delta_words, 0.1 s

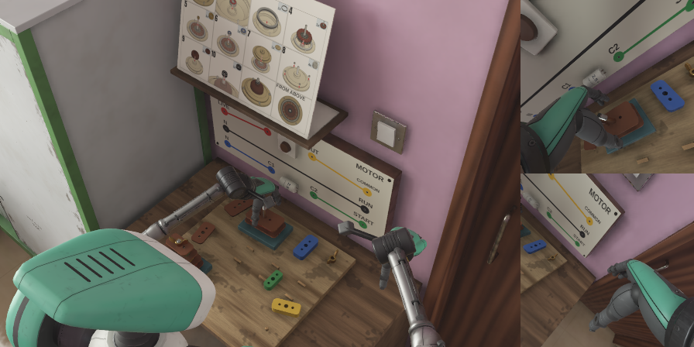R 251 1112 789, 0 100 0, 48 0 88, 96, tips 15 -12 123, 21 106 124, 4 106 125, -13 107 122, -28 104 102. L -30 1286 1094, 1 100 -1, -60 0 -80, 81, tips 15 0 126, 24 -97 127, 6 -95 126, -10 -41 62, -21 -39 56. Base. Camera 1385, -2 72 69, 100 3 0

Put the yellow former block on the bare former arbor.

R right 0 tipaway 0 L right 1 up 31 near 2 tipaway 1 cw 5 open 15t500509498i500494499m500493499r500501503l500500502 B500500500
